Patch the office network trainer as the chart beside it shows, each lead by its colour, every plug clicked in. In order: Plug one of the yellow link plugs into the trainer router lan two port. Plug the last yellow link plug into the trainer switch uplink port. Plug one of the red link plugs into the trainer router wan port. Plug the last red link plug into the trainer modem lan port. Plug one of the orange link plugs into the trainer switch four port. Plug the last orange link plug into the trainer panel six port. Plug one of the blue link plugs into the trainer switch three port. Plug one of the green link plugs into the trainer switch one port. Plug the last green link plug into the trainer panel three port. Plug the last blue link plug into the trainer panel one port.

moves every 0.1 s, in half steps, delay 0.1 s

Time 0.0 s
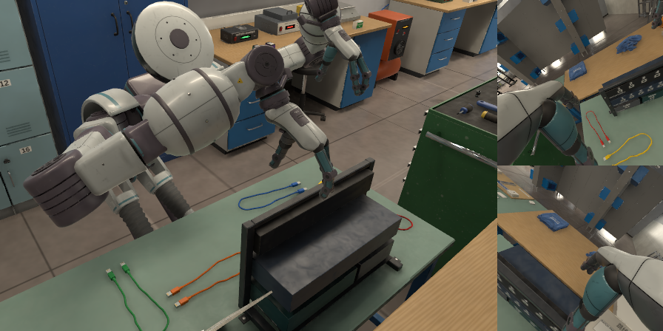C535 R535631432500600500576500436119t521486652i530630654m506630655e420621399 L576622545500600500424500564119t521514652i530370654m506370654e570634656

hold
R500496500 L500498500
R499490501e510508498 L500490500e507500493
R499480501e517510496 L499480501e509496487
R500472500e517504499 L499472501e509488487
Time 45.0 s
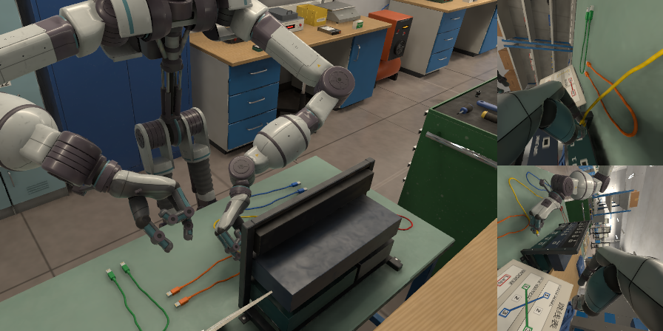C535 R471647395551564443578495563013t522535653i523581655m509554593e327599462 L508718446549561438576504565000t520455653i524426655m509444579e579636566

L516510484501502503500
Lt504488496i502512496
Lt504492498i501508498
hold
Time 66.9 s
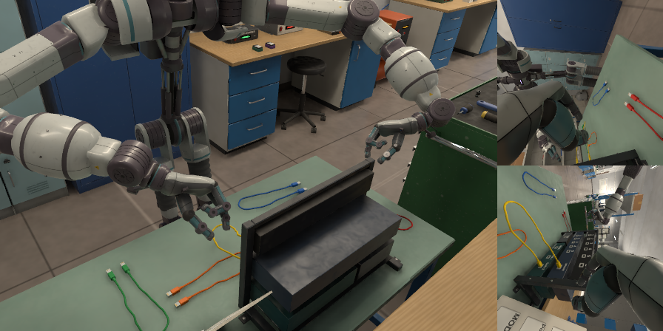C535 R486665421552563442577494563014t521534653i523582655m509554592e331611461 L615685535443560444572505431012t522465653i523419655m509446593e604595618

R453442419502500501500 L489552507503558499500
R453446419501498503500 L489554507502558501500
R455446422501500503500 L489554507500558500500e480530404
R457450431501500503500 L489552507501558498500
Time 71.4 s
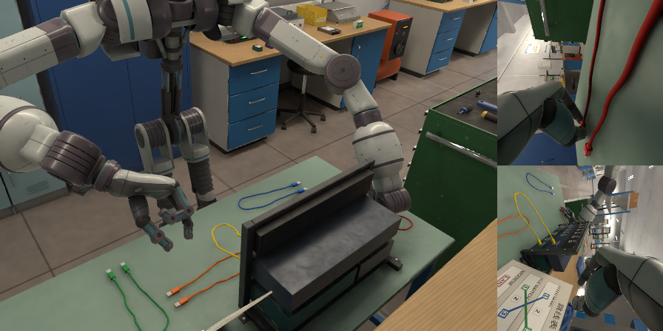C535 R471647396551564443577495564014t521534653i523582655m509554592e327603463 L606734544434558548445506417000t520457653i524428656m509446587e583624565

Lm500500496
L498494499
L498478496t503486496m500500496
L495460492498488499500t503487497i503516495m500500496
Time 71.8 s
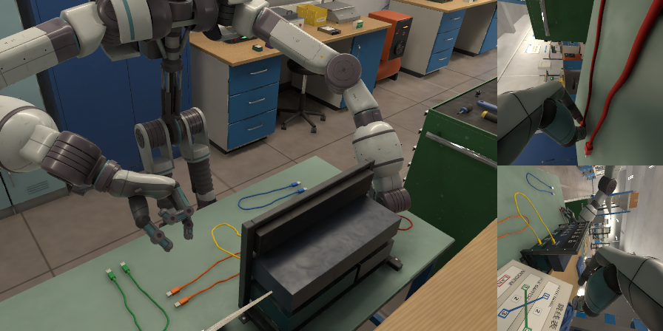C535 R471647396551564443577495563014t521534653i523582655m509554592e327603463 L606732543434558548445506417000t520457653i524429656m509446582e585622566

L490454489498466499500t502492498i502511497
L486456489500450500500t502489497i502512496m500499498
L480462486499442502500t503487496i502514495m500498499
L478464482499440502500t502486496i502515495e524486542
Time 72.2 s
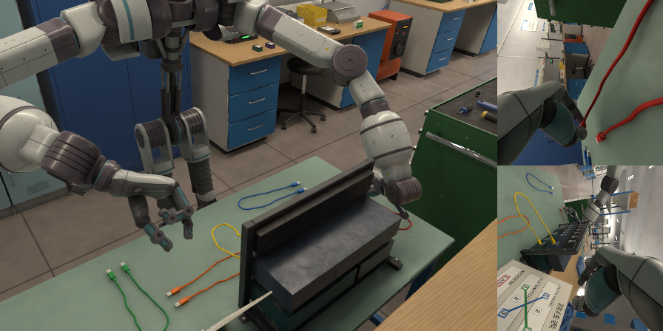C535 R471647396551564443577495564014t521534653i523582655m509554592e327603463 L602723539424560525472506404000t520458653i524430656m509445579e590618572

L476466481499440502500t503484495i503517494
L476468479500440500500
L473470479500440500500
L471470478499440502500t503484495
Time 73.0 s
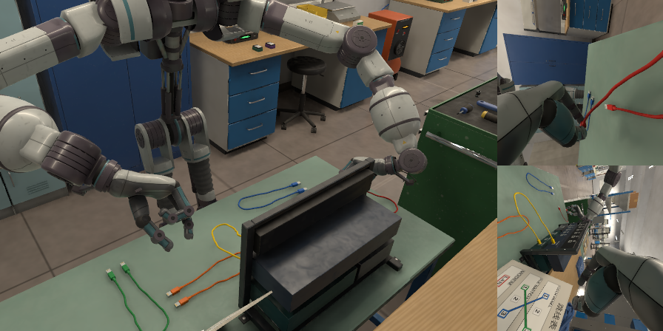C535 R471647396551564443577495564014t521534653i523582655m509554592e327603463 L590712527431561460553505415000t520458653i525429656m509444579e601609602

L459484471498440499500
L458490473497440501500
L458490473499440502500
L456492472499440502500e503488585
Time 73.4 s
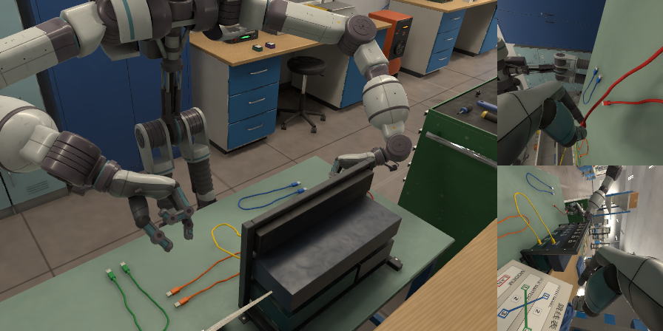C535 R471647396551564443577495564014t521534653i523582655m509554592e327603463 L582709520454561436583505444000t520458653i525429656m509444579e603606620

L455494471500442500500
L453496470500442500500
L455494466498440499500
L454500468498440499500t504484496
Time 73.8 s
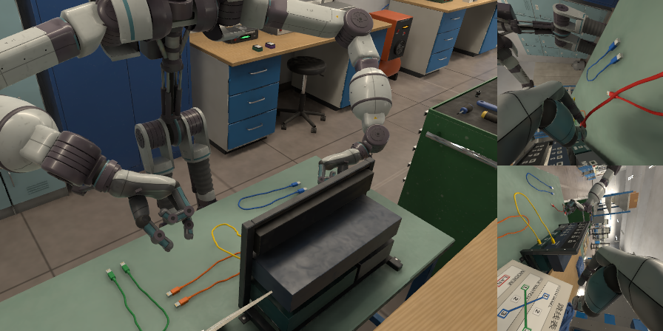C535 R471647396551564443577495564014t521534653i523582655m509554592e327603463 L574708512484562423598504483000t520458653i525429656m509444579e603604635

L451500469497440501500
L452500467497442501500
L453500465500442500500
L455502466500444500500
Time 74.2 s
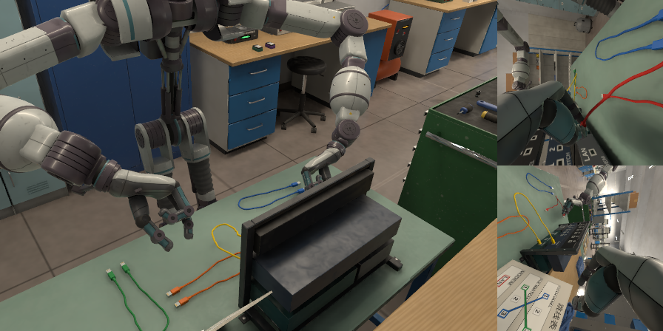C535 R471647396551564443577495564014t521534653i523582655m509554592e327603463 L566709505517562423597505524000t521458653i525429656m509444579e601609642

L457502470500450500500
L460504474500454500500
L454502464498458499500
L446506454498462499500
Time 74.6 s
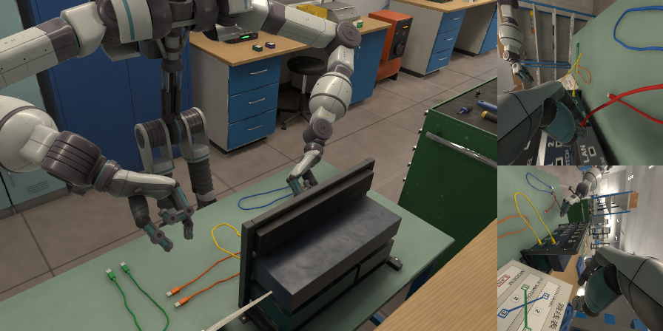C535 R471647396551564443577495564014t521534653i523582655m509554592e327603463 L558709499541563433583504555000t521458653i525429656m509444579e596625643

L431510440498476499500
L420516432e480570421
L420520423e481560407
L430522419t505484495i502517494e477554405
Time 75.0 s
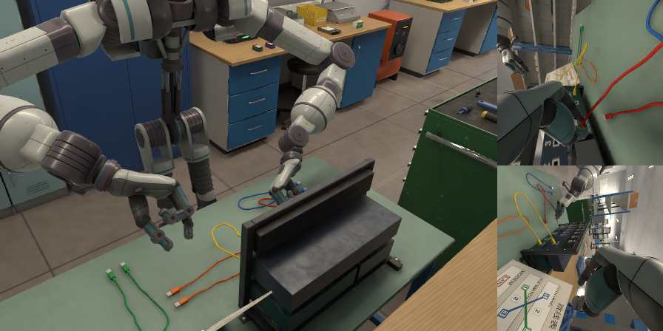C535 R471647396551564443577495563014t521534653i523582655m509554592e327603463 L544712485548562438577505563000t521458653i525429656m509444579e591640628

L458526417e479542411
L491526418e482526420
L513522435e490512443
L521514457500500500500e495502465
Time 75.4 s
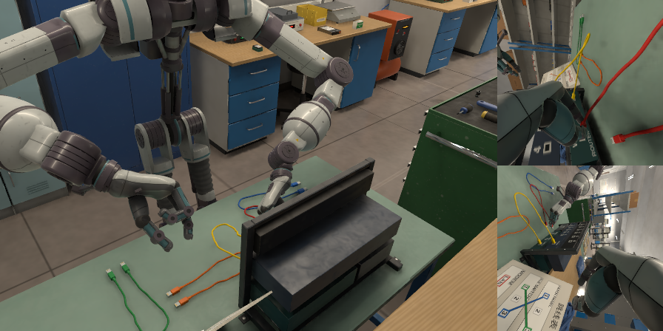C535 R471647396551564443577495563014t521534653i523582655m509554592e327603463 L539717468548562438577504564001t522458654i525429656m509444579e588646612

L517508480
L508502495t503488496i502513496
Lt502492498i500508498
hold
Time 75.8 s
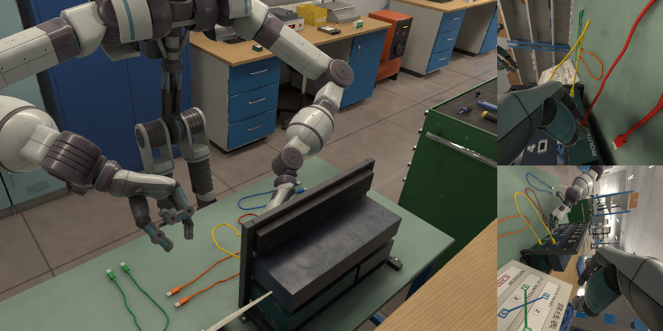C535 R471647396551564443577495564014t521534653i523582655m509554592e327603463 L542718466548562438577504564001t522458653i524429656m509444579e588646610

Li501509497
hold
hold
hold
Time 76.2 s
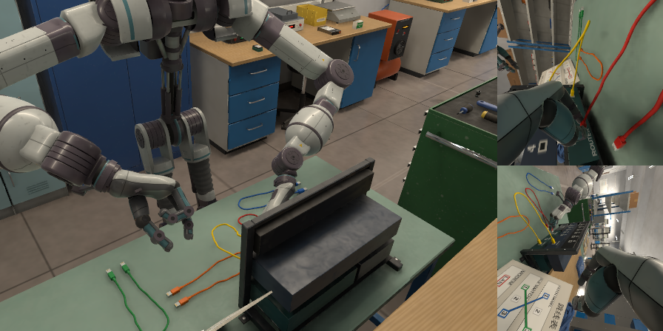C535 R471647396551564443577495564014t521534653i523582655m509554592e327603463 L541718466548562438577504564002t522458654i524429656m509444579e588646610

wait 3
L501500498
L505498496
L505496496
L505496496
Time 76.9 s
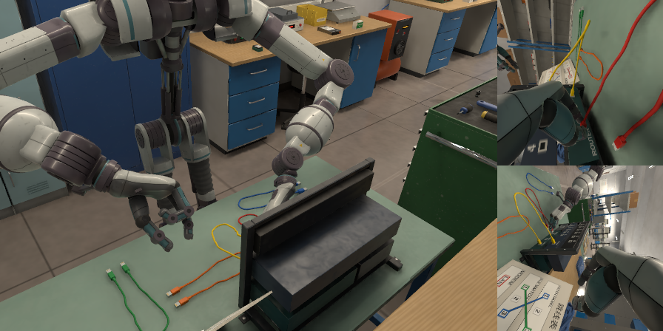C535 R471647396551564443577495564014t521534653i523582655m509554592e327603463 L542717465548562438577504564002t522458654i524429656m509444579e588646610

L505498496
L506500494
L505500491t500491497
L505500491
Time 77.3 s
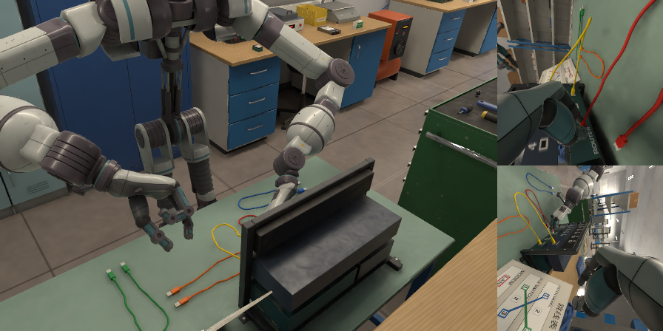C535 R471647396551564443577495563014t521534653i523582655m509554592e327603463 L543717465548562438577504564002t522458654i524429656m509444579e588645609

hold
L503500499
Lt501490497i502511497
Lt501492498i502509498
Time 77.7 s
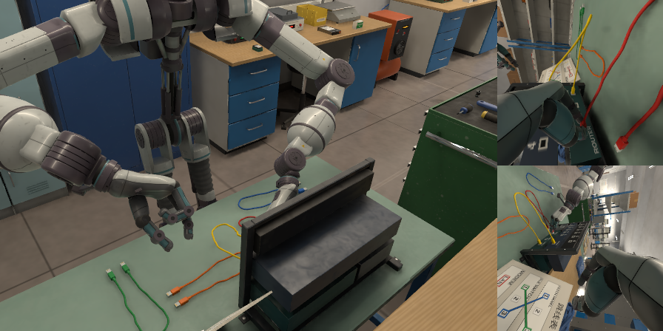C535 R471647396551564443577495564014t521534653i523582655m509554592e327603463 L543717464548562438577504564001t522458653i524429656m509444579e588645609

L501500498t501490498i502511497
L502500497t501486496i502515495m500500501
L503500495t502481494i503520493
L506500494t502478492i503522491
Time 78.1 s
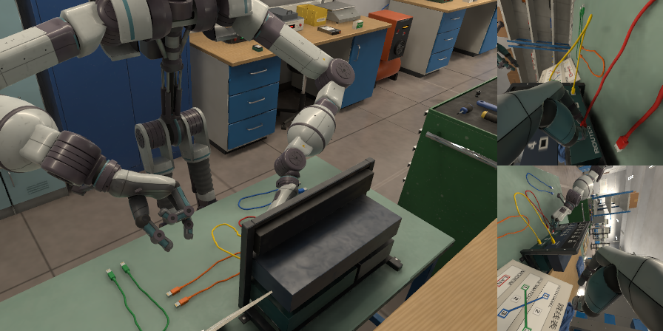C535 R471647396551564443577495564014t521534653i523582655m509554592e327603463 L543717464548562438577504564001t522458653i525429656m509444579e588645609

L507502492t502475491i504525490m500500499
L511502490t503473490i505528488
L513502487t503471488i506530486
L515500483
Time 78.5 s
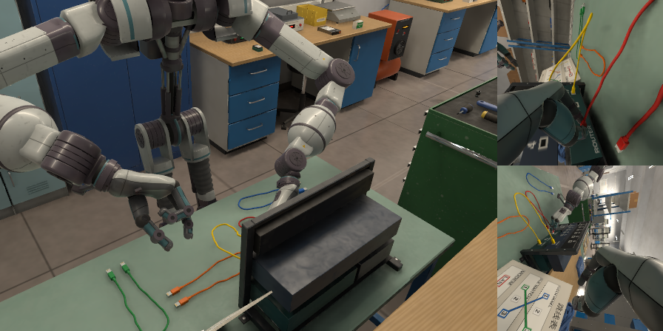C535 R471647396551564443577495564014t521534653i523582655m509554592e327603463 L544717463548562438577504564000t522457653i524430656m509444579e588645608

L515502483
L517502482
L520502482
L520502482
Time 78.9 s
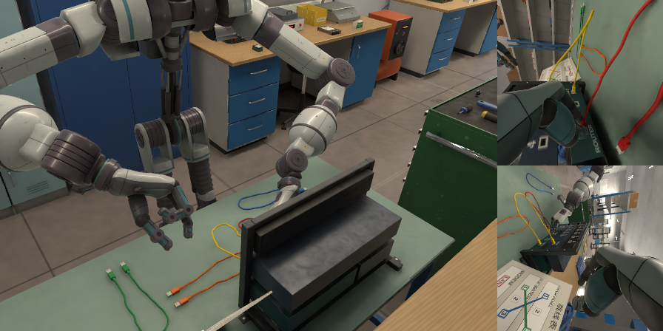C535 R470646396551564443577495564014t521534653i523582655m509554592e327603463 L544717462547562438577505563000t523457653i524430655m509444579e588644607

hold
hold
L522502478
L523502477
hold
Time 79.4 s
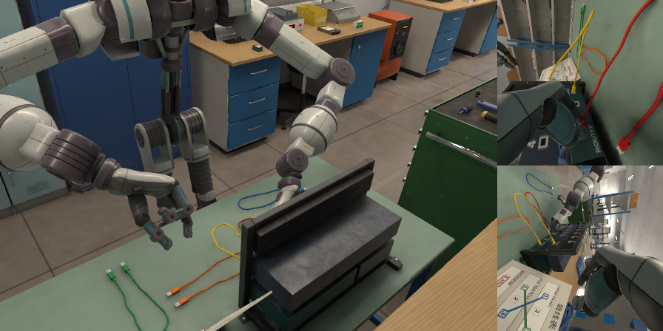C535 R470646396551564443577495564014t521534653i523582655m509554592e327603463 L544717462547563438577505563000t524458653i524431655m509444579e589644606

L525504478
hold
hold
L517504487
L510504494
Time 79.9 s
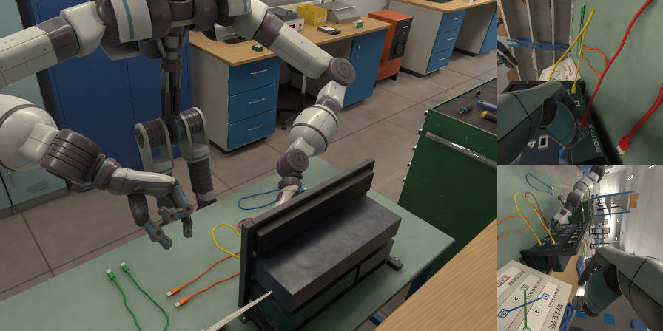C535 R470646396551564443577495564014t521534653i523582655m509554592e327603463 L545717462547563438577504563000t524458653i524430655m509444579e589644606

L504504500
L500502504
L500502504
hold
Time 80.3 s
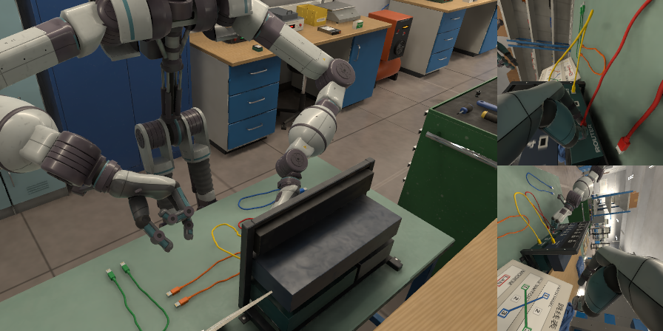C535 R471647395551564443577495563014t521534653i523582655m509554592e327603463 L544717462548562438577504564000t523457653i524430655m509444579e588645608

Lt502474491i505528488
Lt502480494i504521492m500500499
Lt501486496i502515495
Lt500495499i500505499m500499500
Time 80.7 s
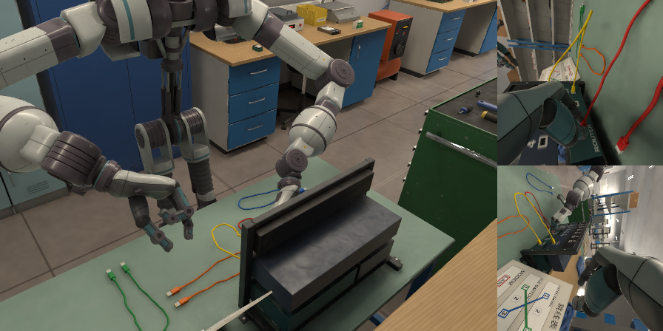C535 R471647396551564443577495564014t521534653i523582655m509554592e327603463 L544717463548562438577504564001t523458653i525430656m509444578e588645608

L498500499t500500499i499500500m500500501
Lt500500499
Lt500500499i500500499
Lt501500500i500500499
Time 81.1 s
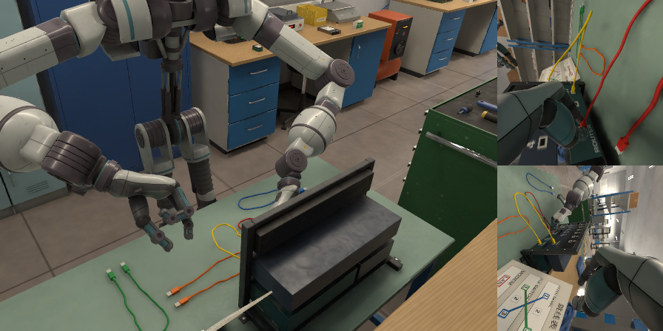C535 R471647396551564443577495564014t521534653i523582655m509554592e327603463 L544717463548562438577504564004t522460653i524428656m509444579e588645608

L499498502t501502500i500497499
L497498505t500506500i499492499m500501503
L497500505t499507500i499491499m500501504
Lt499504500i499495500m500501509
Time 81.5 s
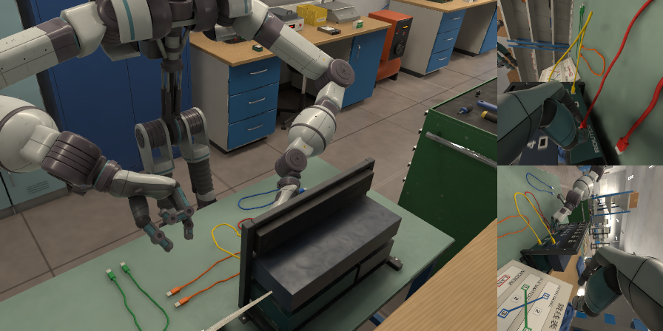C535 R471647396551564443577495564014t521534653i523582655m509554592e327603463 L544717463548562438577504564011t522465653i523422654m509445581e588645608

L500500500t499500500m500500505
Lt499497501
Li500501500m500500503
Lt500498500
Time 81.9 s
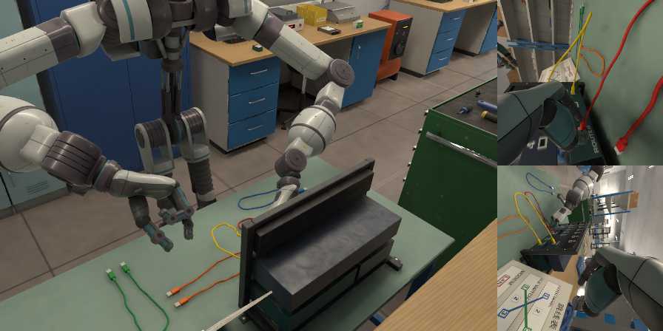C535 R471647396551564443577495564014t521534653i523582655m509554592e327603463 L544717463548562438577504564011t521464654i523420655m509445587e588645609

hold
Lt500497500i500501500m499500504
Lt500496500i501504500
Lt500496500
Lt500495500i500504500m500500501
